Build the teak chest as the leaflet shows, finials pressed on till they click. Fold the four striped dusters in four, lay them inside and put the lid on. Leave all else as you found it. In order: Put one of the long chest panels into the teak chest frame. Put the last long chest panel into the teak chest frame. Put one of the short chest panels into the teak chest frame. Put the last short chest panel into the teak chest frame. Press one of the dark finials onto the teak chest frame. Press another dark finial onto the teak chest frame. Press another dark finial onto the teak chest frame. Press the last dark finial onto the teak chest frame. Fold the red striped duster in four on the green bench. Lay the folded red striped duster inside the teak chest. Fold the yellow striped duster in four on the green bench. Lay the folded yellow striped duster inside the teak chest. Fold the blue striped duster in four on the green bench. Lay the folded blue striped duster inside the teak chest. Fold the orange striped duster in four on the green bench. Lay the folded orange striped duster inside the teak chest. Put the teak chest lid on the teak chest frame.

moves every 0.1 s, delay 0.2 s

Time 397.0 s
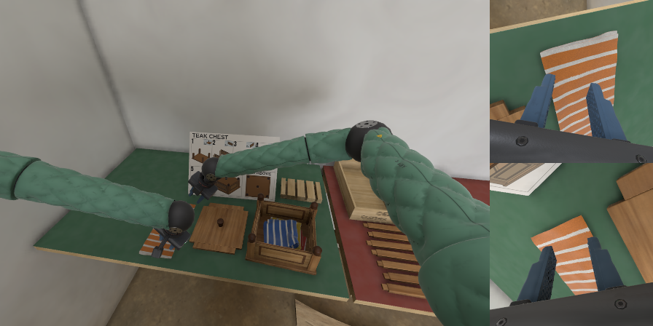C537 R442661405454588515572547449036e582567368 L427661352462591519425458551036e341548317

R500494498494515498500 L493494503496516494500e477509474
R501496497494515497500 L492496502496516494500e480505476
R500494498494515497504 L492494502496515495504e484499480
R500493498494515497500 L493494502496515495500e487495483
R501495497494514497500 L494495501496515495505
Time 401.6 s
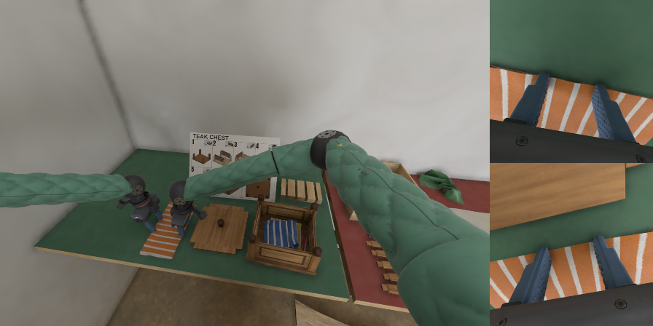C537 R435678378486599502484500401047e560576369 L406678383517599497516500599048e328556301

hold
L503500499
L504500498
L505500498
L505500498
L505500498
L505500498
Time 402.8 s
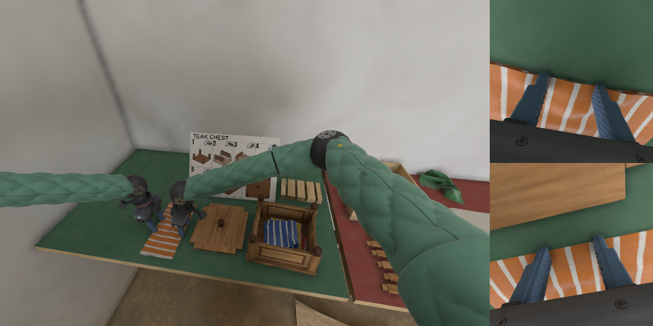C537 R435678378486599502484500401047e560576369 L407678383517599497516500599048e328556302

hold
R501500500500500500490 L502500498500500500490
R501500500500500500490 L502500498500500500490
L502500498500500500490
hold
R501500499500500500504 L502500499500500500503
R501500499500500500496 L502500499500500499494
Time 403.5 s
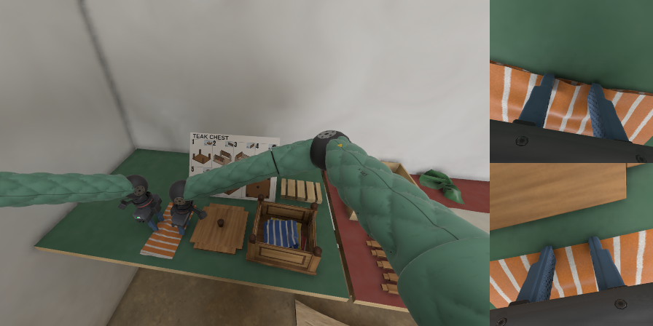C537 R435678378486599502484500401038e560576369 L408678383516599497516500599038e328556302

hold
L501500498500500500490
L501500498500500500490
L501500498500500500503
hold
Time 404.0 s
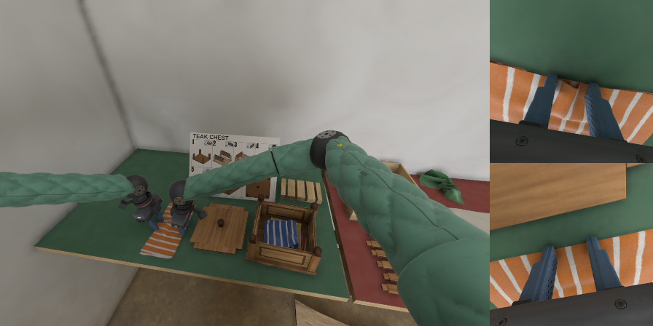C537 R435678378486599502484500401034e560576369 L408678383517599497517500599031e328556302

R501500499500500500490 L501500498500499500490
R501500499500500500490 L501500499500499500490
R501500499500500501503 L501500499500500500490
L502500499500500500503
hold
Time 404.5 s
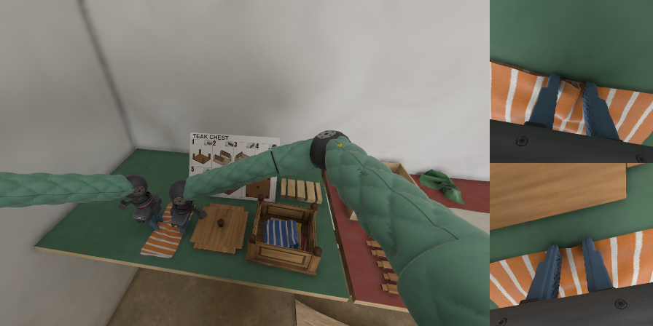C537 R435678378486599502484500401024e560576369 L408678383517599498516500599024e328556302

L501500498
R501500499500501500490 L501500498500500500490
R501500499500501500490 L501500498500500500490
R501500499500500500490 L501500498500500500490
L501500499500500500503
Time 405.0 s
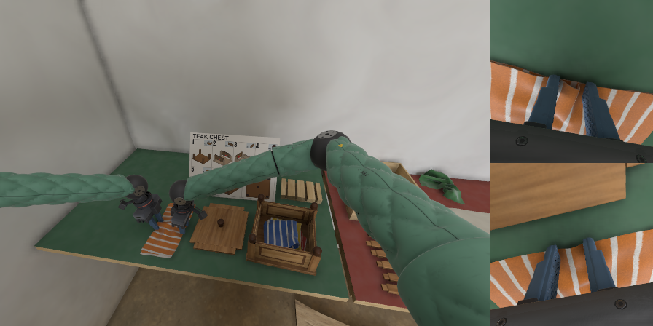C537 R435678378486599502483500401026e560576369 L408678383517599498516500599021e328556302

R502500499500500500503
R502500499500500500495 L501500499500500500493
L501500498500500500490
L501500498500500500490
hold
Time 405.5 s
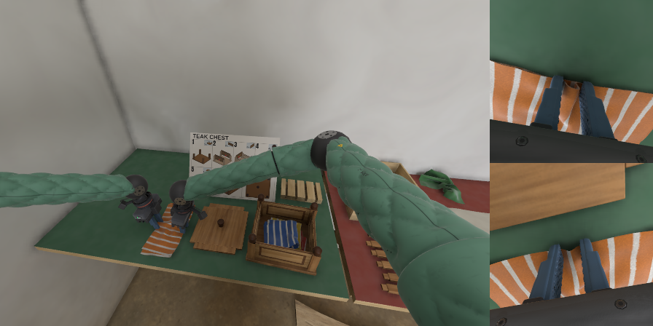C537 R435678378486599502484500401013e560576369 L408678383517599498516500599019e328556302

R501500499500500500494 L501500499500500500496
hold
R501500499500500500504
hold
R501500499500500499495 L501500498500500500495
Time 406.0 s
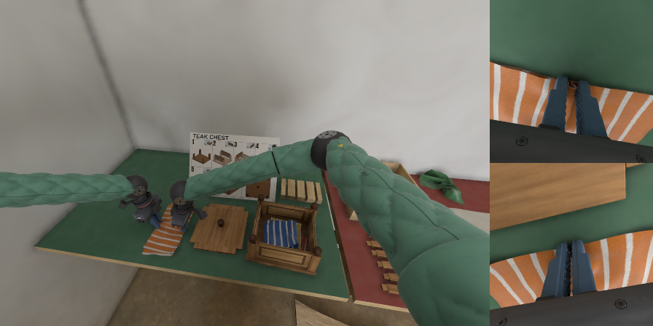C537 R435678378486599502484500401005e560576369 L408678383517599498516500599010e328556302

L501500498500500500495
R501500499500500500500 L501500498500500500495
L501500499500500500495
hold
hold
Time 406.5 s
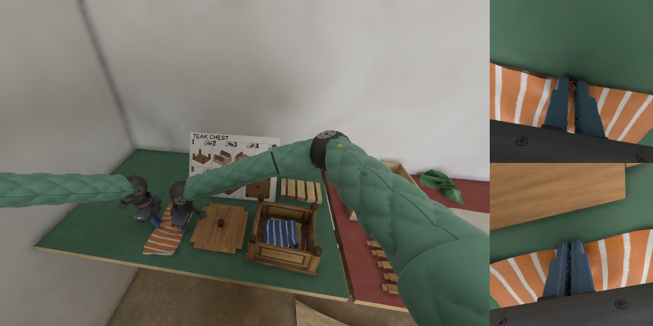C537 R435678378486599502484500401003e560576369 L408678382517599498516499599008e328557302

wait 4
L501500498500500500510
hold
L501500499500500500511
hold
L502500499500500500510
hold
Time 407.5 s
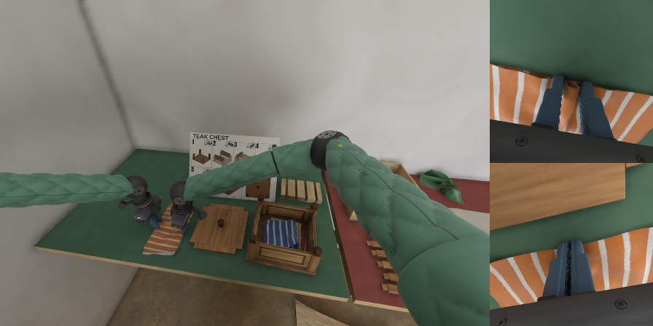C537 R435678378486599502484500401003e560576369 L408678383517599498516500599019e328557302

L501500498
hold
hold
hold
L501500498500500500509
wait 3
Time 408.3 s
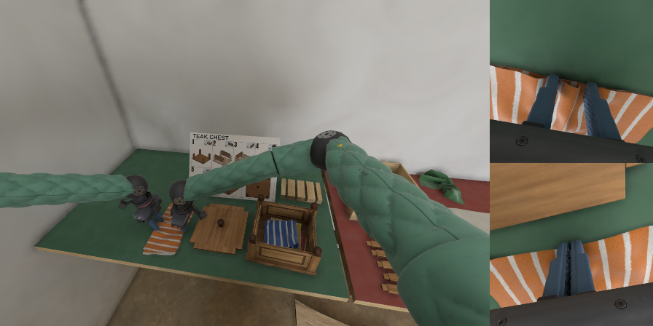C537 R435678378486599502484500401003e560576369 L408678382517599498516499599037e328557301

L501500499499500500510
hold
hold
hold
hold
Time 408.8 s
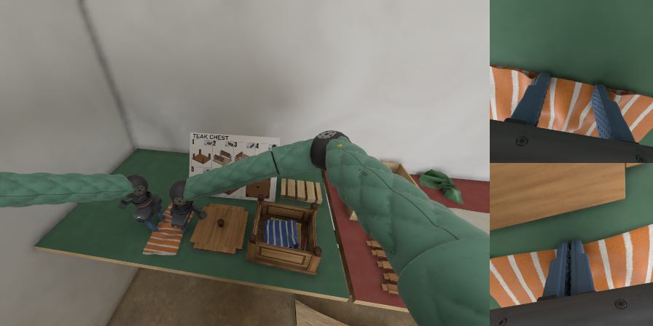C537 R435678378486599502484500401003e560576369 L408678383517599497516500599047e328557302

hold
L502500498
L504500498
L505500498
L505500498
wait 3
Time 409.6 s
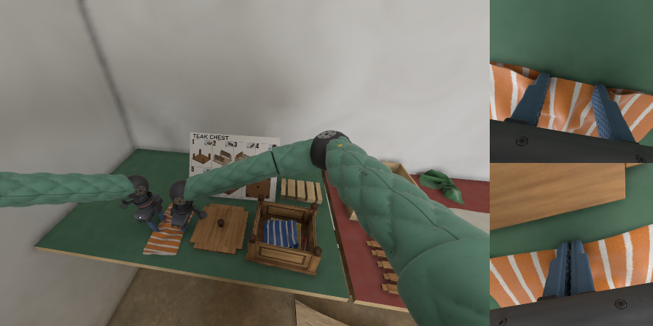C537 R435678378486599502484500401003e560576369 L409678382517599497516500599047e329557302

L501498498
L501496498
L502495499
L504495499
L505496498e506500508
L505497498
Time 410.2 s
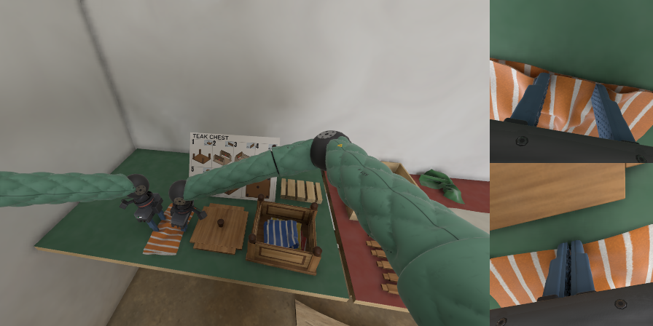C537 R435678378486599502484500401003e560576369 L410677382517599497516500599047e328556302

L504498499
hold
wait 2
L501495499
L502492499
L501490499
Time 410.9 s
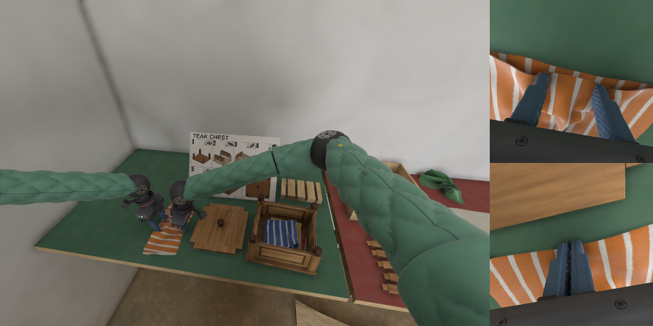C537 R435678378486599502484500401003e560576369 L411676382517599497516500599047e329555303

L500491499
L497494500
L495498500
hold
hold
